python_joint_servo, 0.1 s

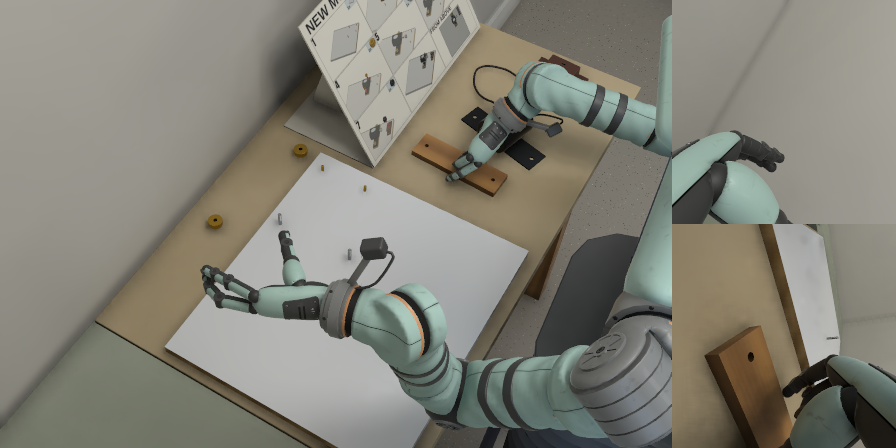R joints 2 30 2 112 82 -78 -63, 428 -276 15, 49 -8 -87, 15 99 0, 44, tips 13 1 105, 13 78 105, 5 37 62. L joints 44 -2 29 141 39 -109 104, 512 283 417, 84 -52 -16, -53 -85 -1, 81, tips 13 10 103, 18 -89 104, 3 -89 105. Torso joints 224. Base. Camera 152 782 1336, 26 -52 -82, -90 -44 0
right.servo_j([0.026, 0.526, 0.038, 1.952, 1.434, -1.369, -1.091])
right.gripper.move(0.044)
right.move_thumb(0.013, 0.001, 0.105)
right.move_index(0.013, 0.078, 0.105)
right.move_middle(0.005, 0.037, 0.062)
left.servo_j([0.768, -0.031, 0.499, 2.465, 0.674, -1.909, 1.818])
left.gripper.move(0.081)
left.move_thumb(0.013, 0.010, 0.103)
left.move_index(0.018, -0.089, 0.104)
left.move_middle(0.003, -0.089, 0.105)
torso.move(0.224)
base.move(0.000, 0.000, 0.000)

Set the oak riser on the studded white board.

right.servo_j([0.029, 0.523, 0.037, 1.943, 1.430, -1.365, -1.100])
right.move_middle(0.005, 0.037, 0.063)
left.servo_j([0.770, -0.031, 0.500, 2.466, 0.675, -1.911, 1.819])
